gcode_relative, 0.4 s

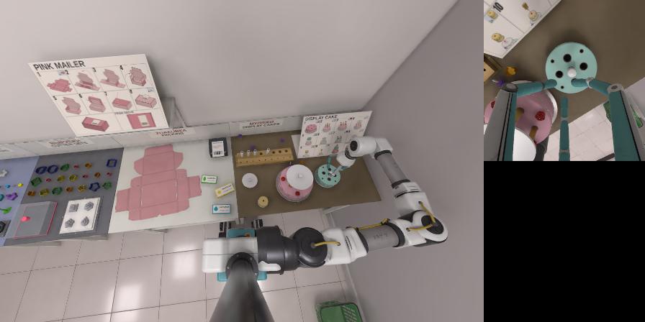R 419 -543 139, -1 1 -100, -90 -44 0, 34, tips 0 -23 199, 20 12 200, -20 12 199. Base. Camera 45 -14 1113, 42 -1 -91, -3 -100 -1

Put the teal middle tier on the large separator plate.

G91 G1 X2.1 Y-10.3 Z-16.2 A0.0 B0.0 C0.2 S34.3
